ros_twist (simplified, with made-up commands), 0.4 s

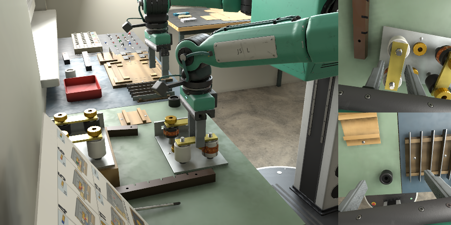R 497 -135 121, 0 0 -100, 0 -100 0, 110. L 540 242 69, 0 0 -100, -10 -99 0, 40. Base. Camera 879 964 504, -32 -85 -42, -93 37 -3

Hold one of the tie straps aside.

right_twist: {linear: {x: 0.000, y: -0.001, z: 0.001}, angular: {x: 0.00, y: 0.00, z: 0.00}}
right_gripper: {position: 0.060}
left_twist: {linear: {x: -0.001, y: -0.002, z: -0.001}, angular: {x: 0.00, y: 0.00, z: 0.00}}
left_gripper: {position: 0.012}
cmd_vel: {linear: {x: 0.000, y: 0.000}, angular: {z: 0.000}}
